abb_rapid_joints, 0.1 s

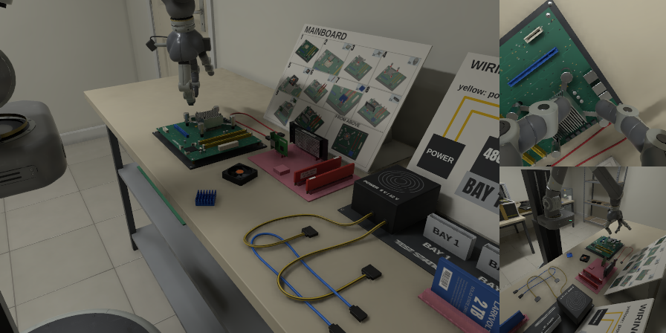R joints -11 22 15 113 -16 45 -38, 528 223 109, 8 10 -99, 59 80 13, 27, tips 0 -26 175, 30 125 157, 0 24 178, -30 124 157. Torso joints 700. Camera 143 -760 434, 44 76 -47, 86 -51 -2
MoveAbsJ [-11.0,22.1,14.9,113.0,-15.7,45.4,-37.9], vmax, fine, tool0;
g_MoveTo 26.6;
Set_thumb [0.0,-25.5,175.5];
Set_index [30.3,124.5,156.8];
Set_middle [0.0,24.4,178.5];
Set_ring [-30.3,124.4,157.0];
Set_torso [699.9];

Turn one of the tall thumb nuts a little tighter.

MoveAbsJ [-4.6,23.1,21.6,113.2,-16.5,47.8,-61.5], vmax, fine, tool0;
g_MoveTo 26.5;
Set_thumb [0.0,-26.0,175.6];
Set_index [30.3,124.5,156.6];
Set_middle [0.0,24.9,178.5];
Set_ring [-30.3,123.9,157.8];
